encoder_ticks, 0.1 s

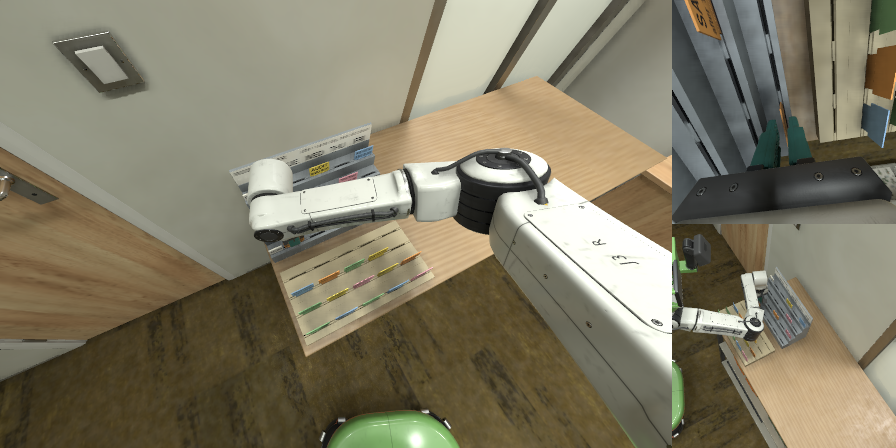R joints 12 68 -105 99 66 -80 -20, 762 286 50, 0 0 -100, -93 -37 0, 16. Torso joints 520. Base. Head -4 62. Camera 507 190 595, 47 -4 -88, -8 -100 0
2187,2827,856,3171,2802,1140,1819,16,520,0,0,2048,1999,2753

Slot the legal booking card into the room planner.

2235,2850,870,3246,2818,1105,1833,16,520,0,0,2048,1998,2752
